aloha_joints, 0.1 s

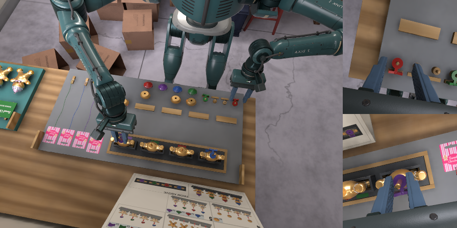R joints 101 37 -107 80 85 -66 -134, 619 -217 111, 37 0 -93, 0 -100 0, 21. L joints 103 56 -111 138 67 -76 -94, 371 191 77, 34 1 -94, 1 -100 -1, 42. Torso joints 329. Base. Camera 733 -22 746, -35 -6 -94, -17 98 1
[1.791, 0.974, -1.943, 2.408, 1.163, -1.324, -1.632, 0.38, 1.757, 0.638, -1.868, 1.396, 1.480, -1.145, -2.340, 0.19, 0.329, 0.000, 0.000, 0.000]

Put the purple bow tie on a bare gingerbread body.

[1.770, 0.972, -1.955, 2.401, 1.133, -1.313, -1.628, 0.29, 1.756, 0.637, -1.868, 1.396, 1.480, -1.145, -2.341, 0.31, 0.329, 0.000, 0.000, 0.000]
